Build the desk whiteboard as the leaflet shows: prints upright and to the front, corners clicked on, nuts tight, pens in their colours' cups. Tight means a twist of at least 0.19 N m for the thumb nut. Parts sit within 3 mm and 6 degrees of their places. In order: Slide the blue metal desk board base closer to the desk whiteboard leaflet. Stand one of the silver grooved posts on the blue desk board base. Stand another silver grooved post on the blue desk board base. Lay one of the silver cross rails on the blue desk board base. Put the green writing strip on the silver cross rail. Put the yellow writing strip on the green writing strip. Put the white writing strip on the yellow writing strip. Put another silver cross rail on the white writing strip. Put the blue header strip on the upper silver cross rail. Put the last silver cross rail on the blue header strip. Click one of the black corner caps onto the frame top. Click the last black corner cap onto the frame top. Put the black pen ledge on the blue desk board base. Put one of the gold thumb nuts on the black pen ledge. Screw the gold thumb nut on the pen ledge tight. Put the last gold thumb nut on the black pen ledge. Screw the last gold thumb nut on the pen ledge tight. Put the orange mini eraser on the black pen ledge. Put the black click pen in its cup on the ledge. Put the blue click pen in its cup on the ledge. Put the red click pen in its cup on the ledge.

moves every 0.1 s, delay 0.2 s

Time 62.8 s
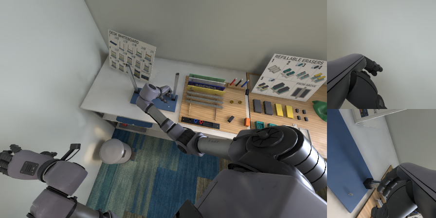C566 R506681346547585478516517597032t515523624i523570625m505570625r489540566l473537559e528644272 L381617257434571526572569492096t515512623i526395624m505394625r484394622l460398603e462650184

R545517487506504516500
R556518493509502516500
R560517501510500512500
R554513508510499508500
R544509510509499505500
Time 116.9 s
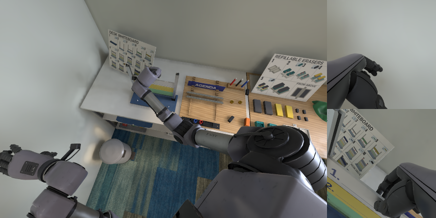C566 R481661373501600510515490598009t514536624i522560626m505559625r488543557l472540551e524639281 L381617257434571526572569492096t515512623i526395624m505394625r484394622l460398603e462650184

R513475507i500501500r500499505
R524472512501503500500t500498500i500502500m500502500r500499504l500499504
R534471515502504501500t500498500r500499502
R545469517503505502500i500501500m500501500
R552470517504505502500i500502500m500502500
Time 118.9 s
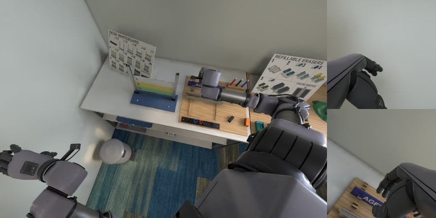C566 R560663371500600509526492596025t515527624i522567625m505567625r489540566l473538560e622608296 L381618257435571526572569492096t515512623i526395624m505394625r484394622l460398603e462650184

R529554487498495500500t500499500i500501500m500501500
R524552487500495499500
R517547489501496499500
R509540494
R503533498501499500500
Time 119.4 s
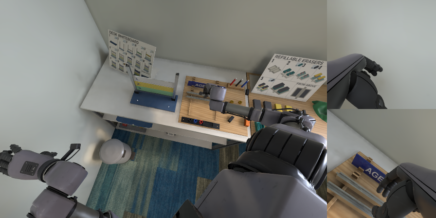C566 R576694362500600502518498598028t515526624i522568625m505568625r489540566l473538560e624619278 L381617257434571526572569492096t515512623i526395624m505394625r484394622l460398603e462650184

R500524500
R499515500
R500507500
R500505499
hold
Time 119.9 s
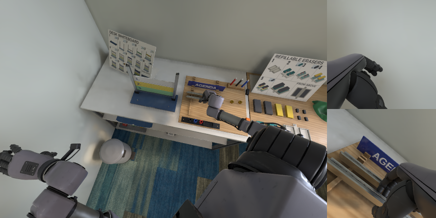C566 R577707361501600504517496599027t515526624i522569625m505566624r489540566l473538560e617629272 L381618257434571526572569492096t515512623i526395624m505394625r484394622l460398603e462650184

Rm500503502
Rt500502500i500498500m500501501
R500504499t501504500
R500504500t501510498i500495499m500498500r500500498l500500498
R500504501t502518495i499490498m500493498r500500497
R500504501t502521493i499489497m500491497r500500497l500500497
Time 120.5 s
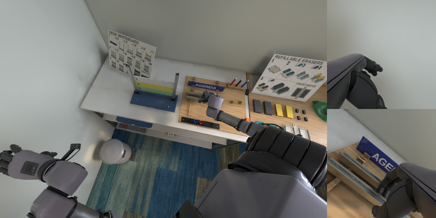C566 R577707361501600505517495598023t515528624i522567625m505565624r489540566l473538559e616629272 L381618257434571526572569492096t515512623i526395624m505394625r484394622l460398603e462650184

R500504500t503527488i499485495m500487495r500500497
R500502499t504530484i499483493m500486494r500500497l500500498
R500491498t504531484i499482493m500485494l500500498
R498480499i498481493m500484494r500500497l500500498
R491471504501500500500m500484493l500500498
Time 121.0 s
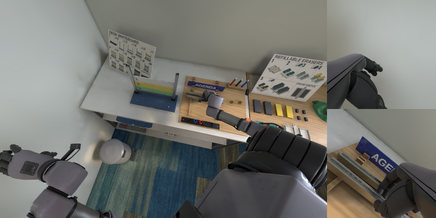C566 R578707362501600504517496598010t516537622i522562625m505562623r489540561l473538556e617628273 L381617257434571526572569492096t515512623i526395624m505394625r484394622l460398603e462650184

R481469508503501500500r500501497l500501498
R466469512505500500500
R455468514507500499500
R453465514507499498500m500484492r500501499l500501498
R457462512507498498500
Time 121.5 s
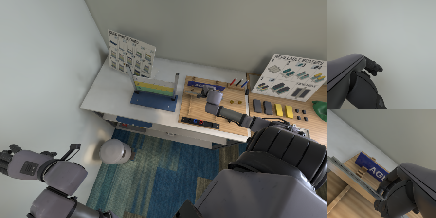C566 R567692366501600510517490598010t516537622i522562625m505561624r488541557l473539553e614629277 L381617257434571526572569492096t515512623i526395624m505394625r484394622l460398603e462650184

R464460513507497497500
R472463513506498497500r500501499l500501499
R478465513506499498500
R481467514505500498500
R481462519505502498500
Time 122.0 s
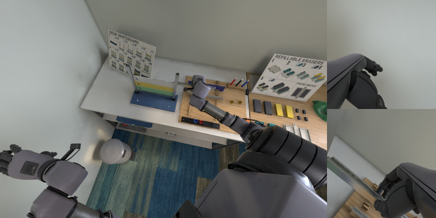C566 R549674372504598521514479597010t516537622i522562625m505561624r488542556l472540551e601638279 L381617257434571526571569492096t515512623i526395624m505394625r484394622l460398603e462650184

R478456523505503498500
R479459521503504499500
R480465518501504500500
R479467516500505501500
R473466516499505503500
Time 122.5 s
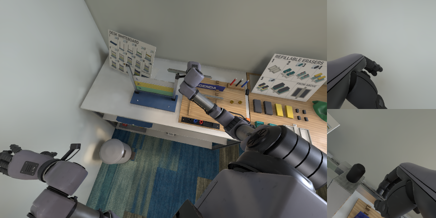C566 R538652383508596528517471594010t516537622i522562625m505561624r488543555l472540551e580641291 L381617257434571526571569492096t515512623i526395624m505394625r484394622l460398603e462650184

R463465514497505504500
R456466509495504505500
R448469502493502505500
R446475496492500505500
R445482488492498504500
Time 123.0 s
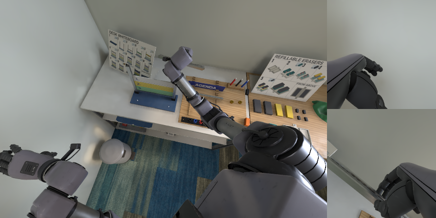C566 R519634389503597522527478594010t516537622i522562625m505561624r488543555l472540551e548637301 L381617257434571526571569492096t515512623i526395624m505394625r484394622l460398603e462650184

R446487482492497502500
R448494476493495500500
R451500473494494499500
R462506475495495499500
R477508482496496499500
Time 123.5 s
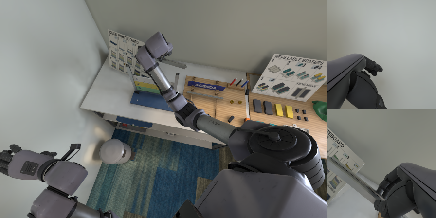C566 R490627380499600508522493597010t516537622i522562625m505561624r488543555l472540551e519629296 L381617257434571526571569492096t515512623i526395624m505394625r484394622l460398603e462650184

R489505490498498499500
hold
hold
Rt503530485i498481492m500483491
hold
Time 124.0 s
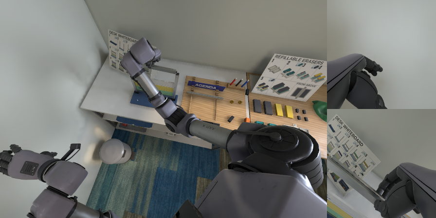C566 R481629373501600503517497598010t516537622i522562625m505561624r488543555l472540551e514628292 L381617257434571526572569492096t515512623i526395624m505394625r484394622l460398603e462650184

R500500500
R499501500502499500500
R498501499504499500500
R498502498504499500500
R498502497504498500500
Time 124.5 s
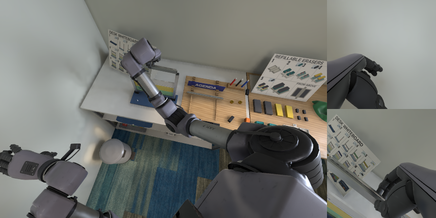C566 R481630373500600504517496598010t515537622i522562625m505561624r488543555l472540551e515629292 L381617257434571526572569492096t515512623i526395624m505394625r484394622l460398603e462650184

R499503499
R500505500
R500505501
R500505500
R502504499
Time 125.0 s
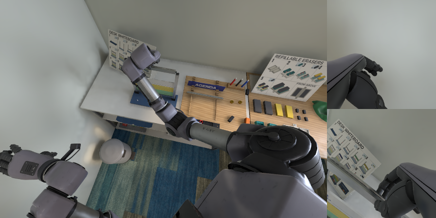C566 R480631372500600510515490598010t515537622i522562625m505561624r488543555l472540551e515631288 L381617257434571526572569492096t515512623i526395624m505394625r484394622l460398603e462650184

R503502499
R502502500500500499500
R500503500500500498500
R499504500500500498500
R499504500500500498500
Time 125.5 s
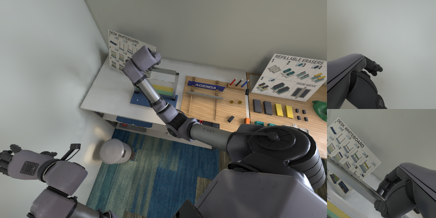C566 R481633372501600510515490598010t515537622i522562625m505561624r488543555l472540551e516632288 L381617257434571526572569492096t515512623i526395624m505394625r484394622l460398603e462650184

R499505501
R499505501
R499503500
hold
hold
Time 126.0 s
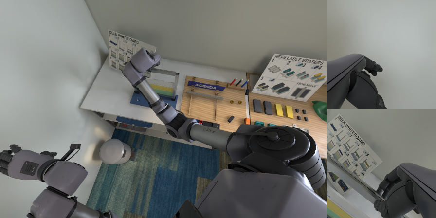C566 R481636372503599510515490598010t515537622i522562625m505561624r488543555l472540551e516632287 L381617257434571526572569492096t515512623i526395624m505394625r484394622l460398603e462650184

R500502500
R500512500
R500525500499501500500
R501533500t505530485
R501534500
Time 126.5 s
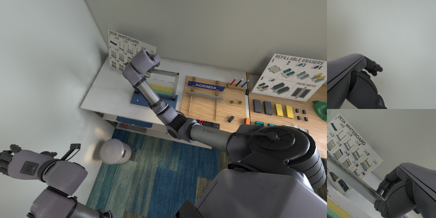C566 R481640372503599509515490598010t515537622i522562625m505561624r488543555l472540551e517634286 L381617257434571526572569492096t515512623i526395624m505394625r484394622l460398603e462650184

R501525500
R500516500
R500510500
R500507500
R500506500
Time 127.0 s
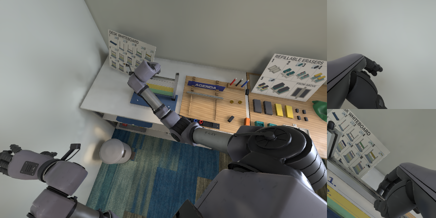C566 R481653372504600509515491598010t516537622i522562625m505561624r488543555l472540551e521637283 L381617257434571526572569492096t515512623i526395624m505394625r484394622l460398603e462650184

R500505500
R500503500
hold
hold
R500500500
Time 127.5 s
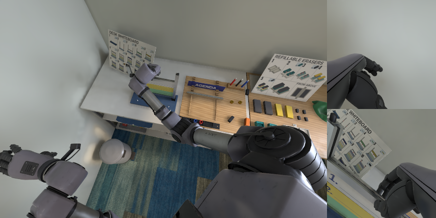C566 R481655372503600509515491598010t516537622i522562625m505561624r488543555l472540551e521638282 L381618257434571526572569492096t515512623i526395624m505394625r484394622l460398603e462650184

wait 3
R500500500
hold
Rt504529486
hold
Rt502521491i499486495m500488494
Rt501507498i500496499m500496499
Rt500500499i500501500m500501500
Rt500500499
Rt500500499i500501500m500501500
Ri500501500
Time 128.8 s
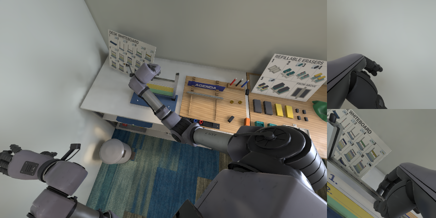C566 R481655372503600509515491598013t516535623i522563625m505562624r488543555l472540551e521638283 L381617257434571526572569492096t515512623i526395624m505394625r484394622l460398603e462650184

R500498500t500498500i500503500m500503500
R500491500t500497501i500503500m500504500
R502483501
R509478504499501500500t500495501i500502500m500503500r500498504l500498503
R519477508t500495501i500501500m500501501r500499505l500499504
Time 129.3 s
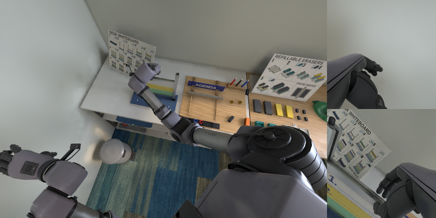C566 R481651372503600509515491598020t516532623i522567625m505566624r488543555l472540551e521637283 L381617257434571526572569492096t515512623i526395624m505394625r484394622l460398603e462650184

R534477514498502499500r500500507l500499505
R547478519498503499500r500499506l500499505
R554482522499503500500r500499505l500499504
R558488521500502501500r500499503l500499504
R561494519501502501500t499500500
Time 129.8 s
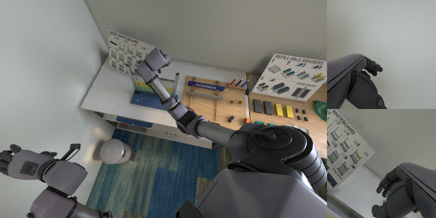C566 R500640380504600506519493598026t516527624i522568625m505567625r489540564l473538557e533636296 L381617257434571526572569492096t515512623i526395624m505394625r484394622l460398603e462650184

R560499518502502501500t499499500
R561505516503501501500t500503500i500498500m500498500l500500499
R562510514t500500501i500499500m500499500l500500499
R561516509t500503500i500499500m500499500
R557519506499499500500t500499500l500500501
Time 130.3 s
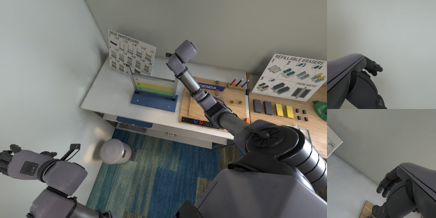C566 R533641390502600510522490597023t515528624i522566625m505566625r489540566l473538559e573634305 L381617257435571526572569491096t515512623i526395624m505394625r484394622l460398603e462650184

R549522502497498500500
R539523499496499501500t500499500
R535528497495500502500
R536532497495500502500t500501500i500499500m500499500
R539538500495500502500t500504500m500498500l500500499
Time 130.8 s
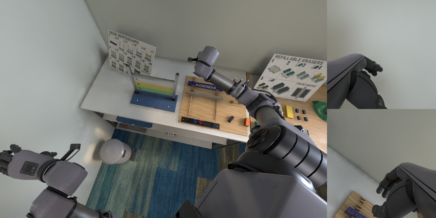C566 R555652391502600505520494598024t515527624i522566625m505566625r489540566l473538560e605618305 L381617257435571526572569492096t515512623i526395624m505394625r484394622l460398603e462650184

R541543502496500503500t500501500m500499500
R542546504499499502500t500503500i500499500m500499500
R539545505502499500500t500499500i500501500
R529541504503498499500i500499500l500500501
R519538502503498498500
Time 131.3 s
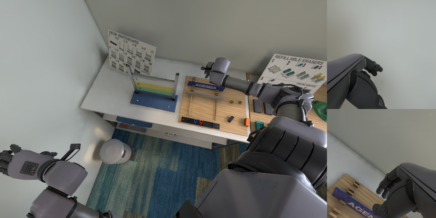C566 R578675392499600500519500598020t515530624i522565625m505565625r489540566l473538559e620605301 L381618257434571526572569492096t515512623i526395624m505394625r484394622l460398603e462650184

R511536500i500499500
R505536499502499499500
R500534500
R499532500
R498524500
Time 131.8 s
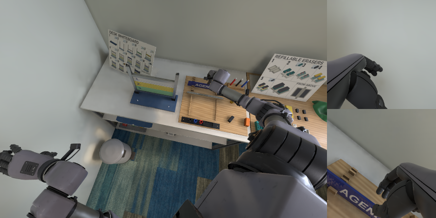C566 R585695392500600503517497599021t515529624i522565625m505564625r489540566l473538560e611623294 L381617257434571526572569492096t515512623i526395624m505394625r484394622l460398603e462650184

R499516500
R500507500
R500502500
hold
hold
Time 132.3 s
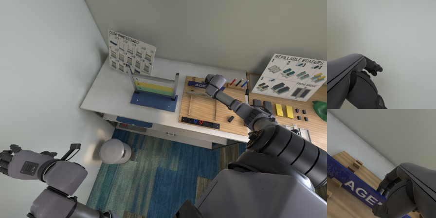C566 R584702392501600503517497599021t515529624i522565625m505564625r489540566l473538560e605628292 L381617257434571526572569492096t515512623i526395624m505394625r484394622l460398603e462650184

R500500502495500501500
R500500504492500502500t500501500i500499500m500499500
R500499505494500501500t500504500i500496500m500495500
hold
Rt500504500i500496500m500495500
Rt500504500i500496500m500495500
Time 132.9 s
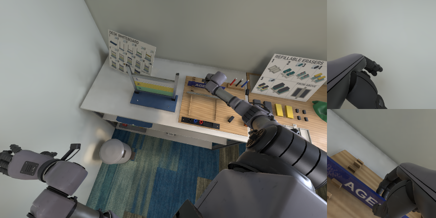C566 R584702393499600496517504599018t515530624i522563625m505563625r489540566l473538560e603628296 L381617257434571526572569492096t515512623i526395624m505394625r484394622l460398603e462650184

Rt500504500i500496500m500495500
Rt500504500i500495500m500495500
Rt500504500i500495500m500495500
Rt500504500i500495500m500495500
Rt500501500m500499500
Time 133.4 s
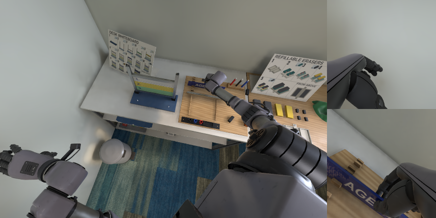C566 R584702393499600495517505598004t515536624i521556625m505555626r489540566l473538560e603628296 L381617257434571526572569492096t515512623i526395624m505394625r484394622l460398603e462650184

Rt502516494i500494497m500493496r500500499l500500498
Rt504530486i499487494m500487492r500500497
R500499500t506539478i499482490m500482488l500500497
R500488501m500481488r500500497
R500476502i498480490m500480488r500500497l500500498
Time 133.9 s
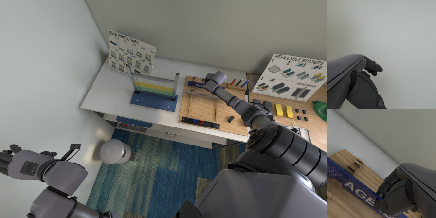C566 R584702393499600495517505598000t515538624i521554625m505553626r489540564l473538558e603628296 L381617257434571526572569492096t515512623i526395624m505394625r484394622l460398603e462650184

R500469503l500500498
R498467503r500500497l500500498
R490466503501499500500
R480467504503499500500t505536480r500501497l500501498
R466465504505498501500
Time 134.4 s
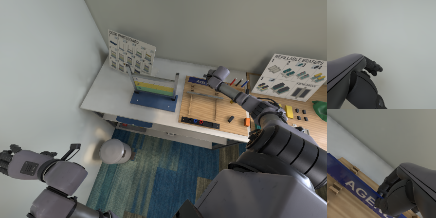C566 R584689394500600496517504599000t515540624i521554625m505553625r489540559l473538555e613617299 L381617257434571526572569492096t515512623i526395624m505394625r484394622l460398603e462650184

R456464504507497501500
R451462503508497501500r500501499l500501498
R451463501508498502500
R451464498509499504500
R451467496508500505500
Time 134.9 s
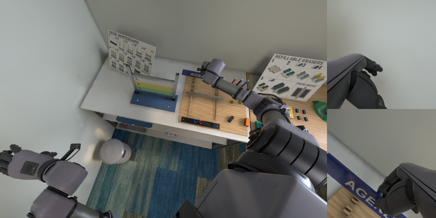C566 R566672396499600506513494599000t515540624i521554625m505553625r488542557l473539553e610618300 L381617257434571526572569492096t515512623i526395624m505394625r484394622l460398603e462650184

R458474495506500504500
R463478496505500504500
R464480495504501504500
R459479494503501504500
R452477493503501504500
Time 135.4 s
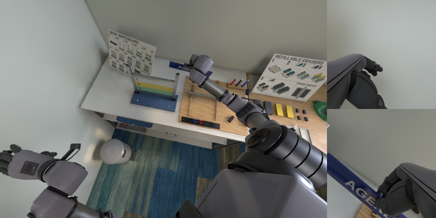C566 R542656395491598519513482598000t515540624i521554625m505553625r488542557l472539552e596629300 L381617257434571526571569492096t515512623i526395624m505394625r484394622l460398603e462650184

R447474493502500503500
R446473493501500502500
R446471493500500501500
R449470491498499499500
R451469489497499497500
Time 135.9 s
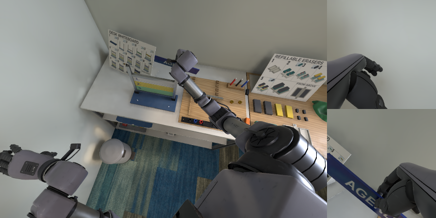C566 R514641391485596523516479596000t515540624i521554625m505553625r488542557l472539552e558640299 L381617257434571526571569492096t515512623i526395624m505394625r484394622l460398603e462650184

R460475488496500496500
R468480487495501496500
R468480481492501495500
R466480476490502493500
R470484474490502493500
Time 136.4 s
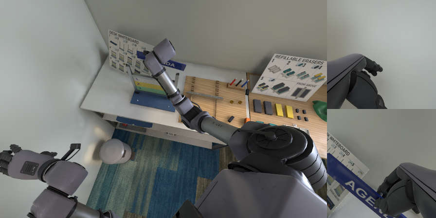C566 R494628385490598518515484598000t515540624i521554625m505553625r488542557l472539552e531634298 L381617257434571526571569492096t515512623i526395624m505394625r484394622l460398603e462650184

R479490477492502494500
R490495486495502496500
R497499496
hold
hold
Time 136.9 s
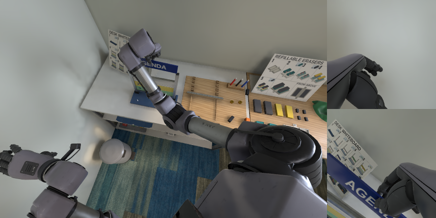C566 R481621373501600503517497598000t515540624i521554625m505553625r488542557l472539552e512624295 L381617257434571526571569492096t515512623i526395624m505394625r484394622l460398603e462650184

hold
hold
R500500500500499500500
R500502500501497499500
R501504500502496497500
R501504499502496497500
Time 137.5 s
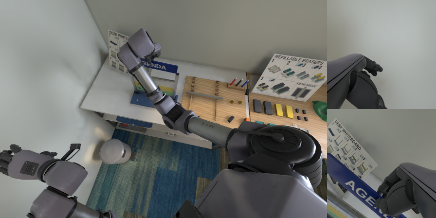C566 R481622373501600503516497599000t515540624i521554625m505553625r488542556l472539552e512625295 L381617257434571526572569492096t515512623i526395624m505394625r484394622l460398603e462650184

R500504499502497498500
R500505500
R500505500t506535481m500480487r500501499l500501499
R500505500
R499504500
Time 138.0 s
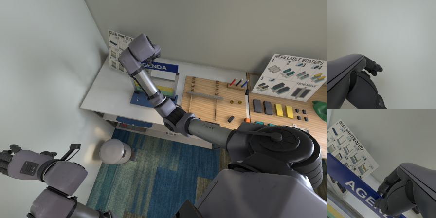C566 R482624373504600506511493599000t515540624i521554625m505553625r488542556l472540551e513627292 L381617257434571526572569492096t515512623i526395624m505394625r484394622l460398603e462650184

R497503500
R497502500
R499503500500500501500
R501504500
R501505500501500502500
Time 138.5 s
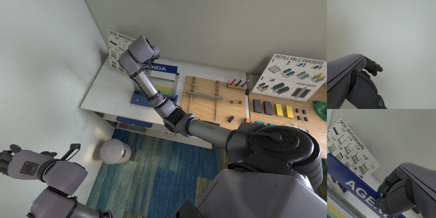C566 R481626373504600506511493599000t515540624i521554625m505553625r488543556l472540551e513628292 L381617257434571526572569492096t515512623i526395624m505394625r484394622l460398603e462650184

R501504500501500502500
R501505500
R501504500500500501500
hold
hold
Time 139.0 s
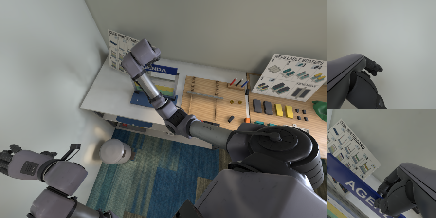C566 R481629373501600507511493599000t515540624i521554625m505553625r488543556l472540551e515630291 L381617257434571526572569492096t515512623i526395624m505394625r484394622l460398603e462650184

hold
R500511500
R500523500
R500528500
R500525500
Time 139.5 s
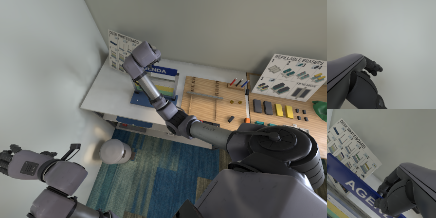C566 R481634373501600507512493599000t515540624i521554625m505553625r488543556l472540551e517632289 L381617257434571526572569492096t515512623i526395624m505394625r484394622l460398603e462650184

R500518501
R500511500
R500506500
R500505500
R500506500
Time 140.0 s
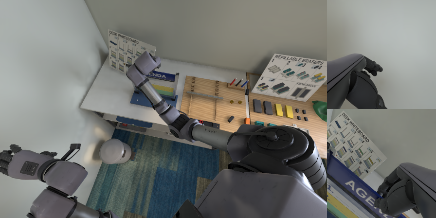C566 R481642373501600507511493599000t515540624i521554625m505553625r488543556l472540551e519635287 L381617257434571526572569492096t515512623i526395624m505394625r484394622l460398603e462650184

R500506500
hold
hold
hold
R500500500
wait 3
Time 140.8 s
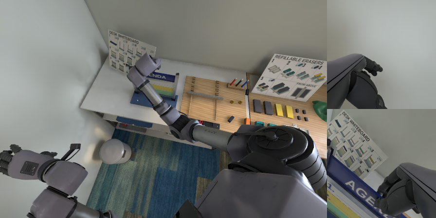C566 R481644373501600507512493599000t515539624i521554625m505553625r488543556l472540551e520635286 L381617257434571526572569492096t515512623i526395624m505394625r484394622l460398603e462650184

Rt502522491i499487495m500487493
Rt500504499i500498499m500498499
Rt500499500i500501500m500501500
hold
Ri500501500m500501500
Rt500500499
Rt500498499i500503499m500503499
Rt500497499i500503499m500503499
hold
